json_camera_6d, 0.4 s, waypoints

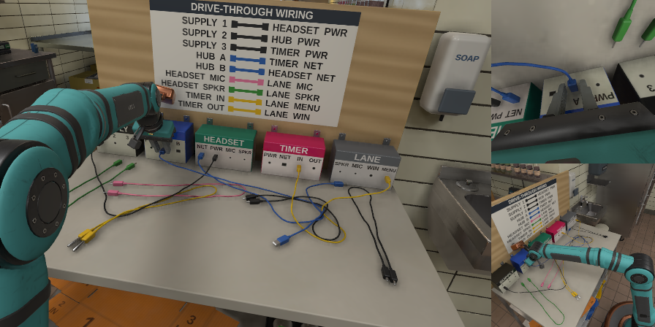R -266 -47 1004, 2 54 84, -99 -12 11, 26. Base. Camera 490, 6 -89 -46
{"arm": {"position": [-0.266, -0.047, 1.004], "rotation": [-0.163, 0.830, -0.534, -0.986, -0.125, 0.108], "gripper": 0.026}, "base": [0.000, 0.000, 0.000]}

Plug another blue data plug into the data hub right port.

{"arm": {"position": [-0.265, -0.058, 0.992], "rotation": [-0.164, 0.829, -0.534, -0.986, -0.124, 0.109], "gripper": 0.026}, "base": [0.000, 0.000, 0.000]}
